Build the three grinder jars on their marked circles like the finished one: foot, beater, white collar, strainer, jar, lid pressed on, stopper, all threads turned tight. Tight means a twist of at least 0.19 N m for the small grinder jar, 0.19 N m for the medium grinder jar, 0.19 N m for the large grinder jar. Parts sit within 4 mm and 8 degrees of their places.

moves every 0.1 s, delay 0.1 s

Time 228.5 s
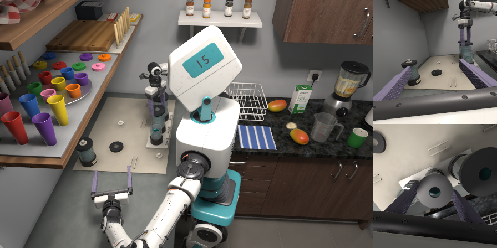C540 R459735561500600500556500583091e527680590 L421731444480500598598500520128e471688328

R500509500
R500509500
R500509500
R500508500
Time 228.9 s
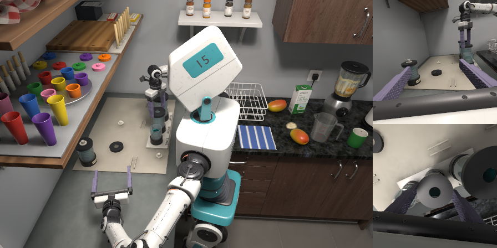C540 R459740560501600500556499583091e527681590 L421731444480500598598500520128e471688328

hold
hold
hold
R500503500500500500510
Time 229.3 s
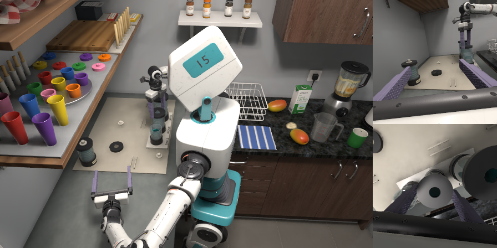C540 R459741561500600500556500583091e528681590 L421731444480500598598500520128e471688328

hold
hold
hold
hold
